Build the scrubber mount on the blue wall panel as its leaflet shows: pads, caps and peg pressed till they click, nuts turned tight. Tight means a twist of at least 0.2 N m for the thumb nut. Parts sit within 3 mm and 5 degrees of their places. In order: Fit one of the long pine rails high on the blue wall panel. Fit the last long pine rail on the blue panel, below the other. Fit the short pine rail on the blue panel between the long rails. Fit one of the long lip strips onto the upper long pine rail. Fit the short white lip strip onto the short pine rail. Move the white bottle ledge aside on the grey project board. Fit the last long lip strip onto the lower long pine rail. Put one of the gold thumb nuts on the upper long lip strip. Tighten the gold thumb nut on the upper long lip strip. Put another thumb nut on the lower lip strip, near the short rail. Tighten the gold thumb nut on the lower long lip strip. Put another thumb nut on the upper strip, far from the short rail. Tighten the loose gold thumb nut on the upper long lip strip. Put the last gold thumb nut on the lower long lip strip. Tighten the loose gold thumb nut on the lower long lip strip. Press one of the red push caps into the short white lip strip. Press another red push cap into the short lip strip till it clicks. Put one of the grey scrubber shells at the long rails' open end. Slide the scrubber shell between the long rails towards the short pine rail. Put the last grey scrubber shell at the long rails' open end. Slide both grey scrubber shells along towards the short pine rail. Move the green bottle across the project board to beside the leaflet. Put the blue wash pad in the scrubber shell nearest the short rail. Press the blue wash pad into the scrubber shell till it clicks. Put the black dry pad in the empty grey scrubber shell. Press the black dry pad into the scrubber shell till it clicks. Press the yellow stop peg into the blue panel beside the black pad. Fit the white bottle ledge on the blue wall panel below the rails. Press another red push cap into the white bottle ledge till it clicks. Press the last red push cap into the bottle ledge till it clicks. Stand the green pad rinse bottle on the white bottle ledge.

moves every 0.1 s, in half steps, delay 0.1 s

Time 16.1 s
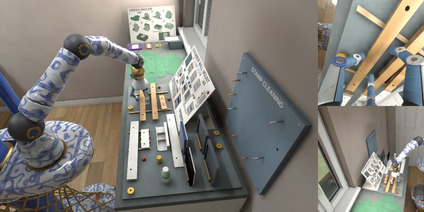C543 R463692474499600499600501508074t500475647i547527647m453527647e417584424

hold
hold
hold
R500500500t500506501i496498500m504498500
Rt500506500
Rt500507499m503498500
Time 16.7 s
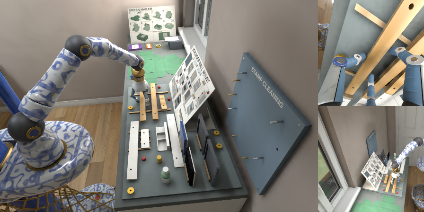C543 R463694474499600500600501508067t500479648i545526647m455526647e417585425

Rt500509498
hold
Rt500507500m501499500
Rt500506500i500497500m501497500
Rt500507499i499496500m502496500
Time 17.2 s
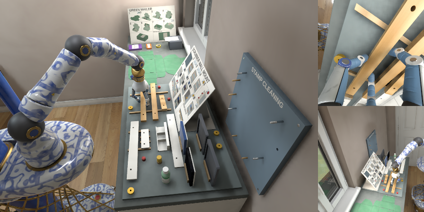C543 R463694474499600500600501508063t500485648i544527647m456527647e417585425

Rt500509497i499494500m502494500
Ri499492500m503493500
Ri498491500m503491500
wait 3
R499482498
R499466498502500499500
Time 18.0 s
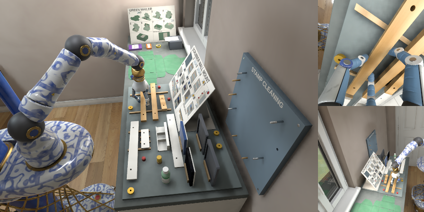C543 R463694474499600500600501508062t500485649i544526647m456526647e418585425

R499462498509498492500
R500470497516498484500
R499474496520498481500
R498472494523498481500
R500464490525496477500
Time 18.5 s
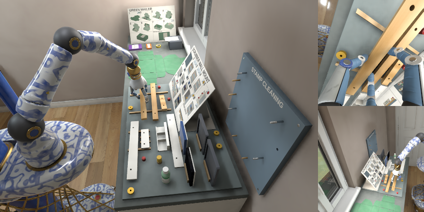C543 R463685474512598514599487508062t500484649i544525647m456525647e412573418

R504456486525496474500
R504450483525494474500
R507448476525494474500
R510444471523492471500
R515440464521492469500
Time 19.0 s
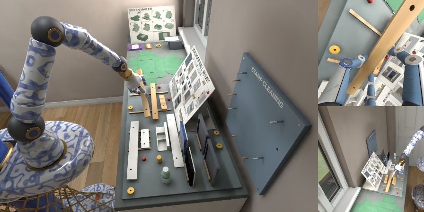C543 R465672469534587537592461508062t500484649i544525647m456525647e404560404

R518436456519492469500
R525434446517492468500
R532432438513492466500
R536430431509494467500
R538432427505498468500
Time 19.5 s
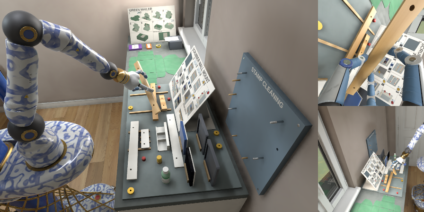C543 R472655457552569550577437507062t500484649i544525647m456525647e400552389

R543436423503502469500
R546440421501504470500
R548442419498504473500
R548446419497506474500
R550448420495508475500
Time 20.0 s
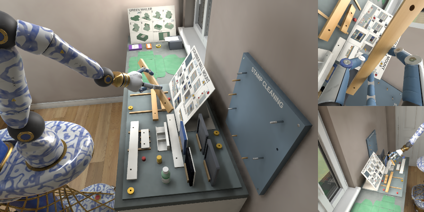C543 R485637434571550550556417505062t500484649i544525647m456525647e390548376

R553450417497510477500
R556452417497512477500
R556454417497514477500
R558456419498514478500
R560458419496514480500
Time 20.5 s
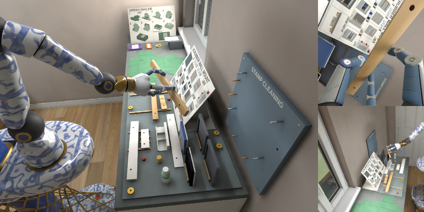C543 R500624412584536540538408503062t500484649i544525647m456525647e388547373

R562460421496514480500
R564462421498514481500
R567464421498516481500
R570466424498516481500
R573468425498516481500
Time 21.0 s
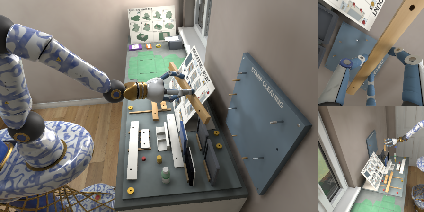C543 R516615393593523529524403502062t500484649i544525647m456525647e394548371

R576470429500516482500
R582472433502516483500
R587476442500516484500
R590480449500516484500
R594484464500514484500
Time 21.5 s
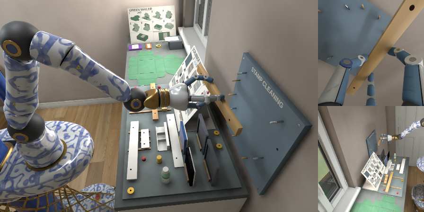C543 R541607374599508515508400500062t500484649i544525647m456525647e412555371

R595490476501512486500
R579494492502510490500
R555498501501506494500
R527498504
hold
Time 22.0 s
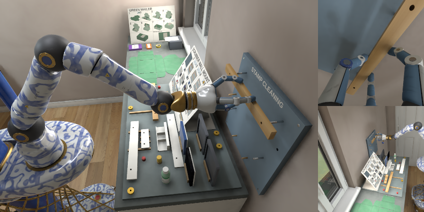C543 R558605371600501508501400500062t500484649i544525647m456525647e425564372

hold
hold
R501500502
hold
R503500500500500503500
R508502501501500507500
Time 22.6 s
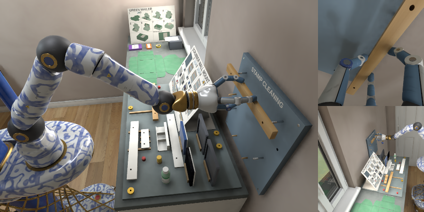C543 R559605371600501508501400500062t500484649i544525647m456525647e425564372

R511502501501500507500
R508500501
R508500501500500503500
R508500501
R508500501
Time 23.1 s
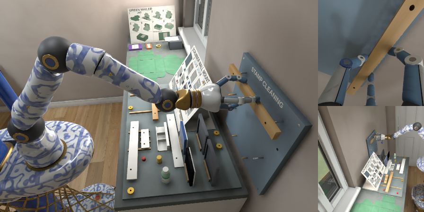C543 R561606371600505508505400500062t500484649i544525647m456525647e426564372

hold
hold
hold
hold
R510500502
R518500503500500497500
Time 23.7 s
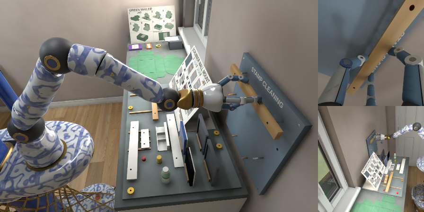C543 R562606371600506508506400500062t500484649i544525647m456525647e427565372

R517500502
R507500499
R503498500
R503498500
R503498500
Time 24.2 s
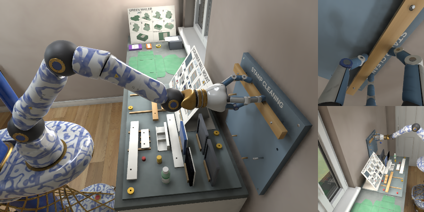C543 R565606371600504508504400499062t500484649i544525647m456525647e429567372

hold
hold
R500500500
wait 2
R508500501
R516500500
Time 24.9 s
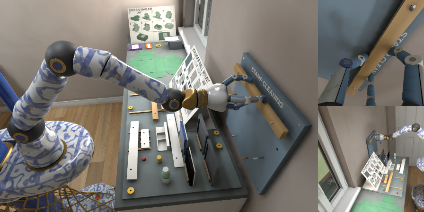C543 R566606372600504508504400499062t500484649i544525647m456525647e430568372

R520500502
R517500502500502500500
hold
R503498500
hold
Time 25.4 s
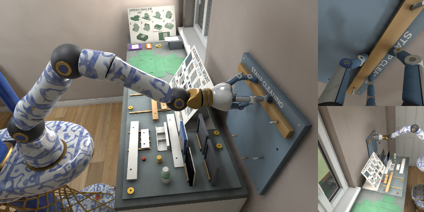C543 R569606372600504507504400500062t500484649i544525647m456525647e432570372

hold
Rt500496499i504502500m496503500
Ri507504500m493504500
Rt500496499i509505500m491505500
Rt500496499i509505500m495503500
Rt500494499i505503499m501499499
Rt500492501i500500499m504498500
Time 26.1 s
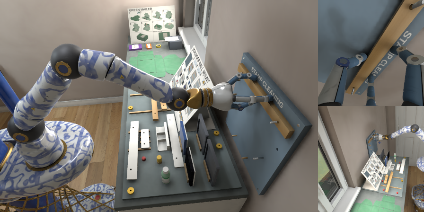C543 R569606372600504507504400499078t500478648i552529647m449529647e432570372

Ri495497500
Ri494497500
R500500500t500499500m501499500
Ri495497501
Ri497498501
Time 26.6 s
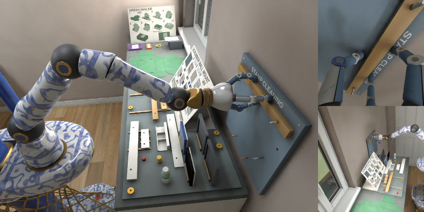C543 R569606372600504507504400500075t500471649i547526647m453527647e432570372

Ri497498501
R499500498
R482500497
R462500498i500499500
R436500504502498509500i502500499
R421504511506496516500t500502499i502501499
R408508527506496523500t500503499
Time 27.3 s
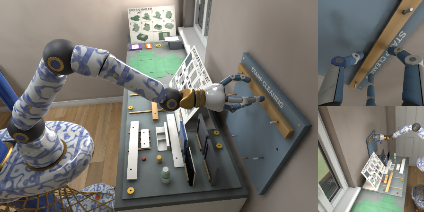C543 R560606372599508508508400498075t500471649i546525647m453527647e423562372

R405514545509496529500t500503499
R409520559508494532500t500502499i500501500
R414524568507494533500
R422528575505496535500t500501499
R426530579505496535500
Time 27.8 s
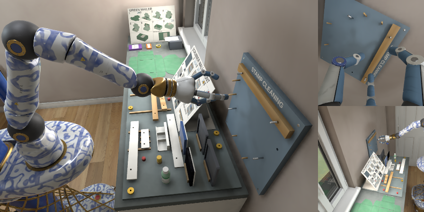C543 R538611384595529513530405493073t500475647i547527646m453527647e407553373

R429534584505494535500
R433534586504494533500
R438536588504496533500
R439538589502496534500
R442540590500496534500
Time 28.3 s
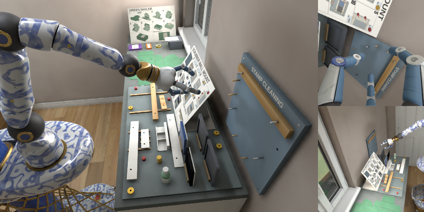C543 R519620406582554518557418491073t500475646i547527646m453527647e397549378

R446540589498496533500
R447542590498498533500
R449544589497498531500
R452546589497496531500
R454548589495496532500
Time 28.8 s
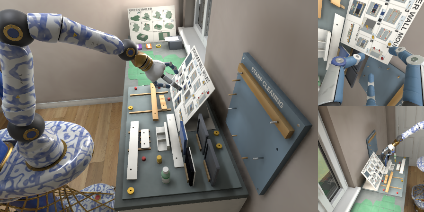C543 R504632429562576519578438493073t500475646i547527646m453527647e397551387

R456552588495496532500
R458554587494496531500
R459558586491496530500
R462562586491496530500
R464566582491496530500
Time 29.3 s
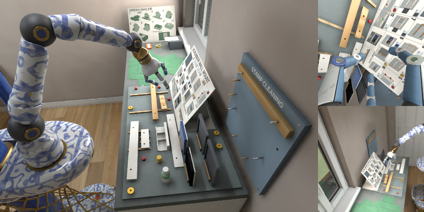C543 R491647453538591516592462499073t500475646i547527646m453527647e405558400

R466570578490496529500
R469578575487496529500
R474584568487496529500
R480592555488496526500
R488594539489496522500
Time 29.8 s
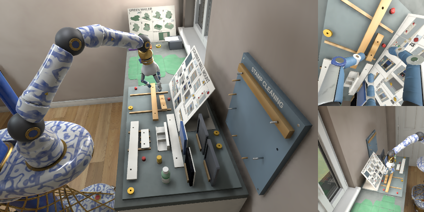C543 R482667473511599506599488505073t500475646i547527646m453527647e418577418

R494578521493496514500
R498556507498498507500
R498528501500500503500
hold
hold
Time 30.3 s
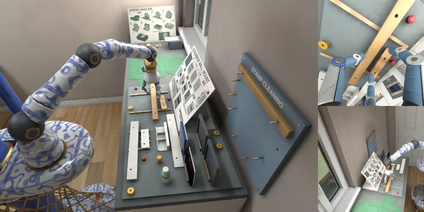C543 R480684478499600500600501507073t500475646i547527646m453527647e425594425

hold
R500516497
R499534498
R500540500502498499500
R500532500
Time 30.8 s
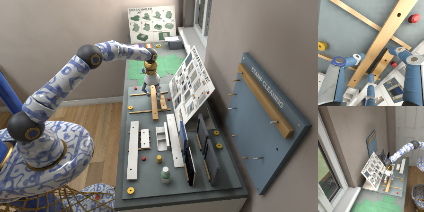C543 R479689478499600500600501507073t500475646i547527646m453527647e426596426

R500524500
R500520500
hold
hold
hold
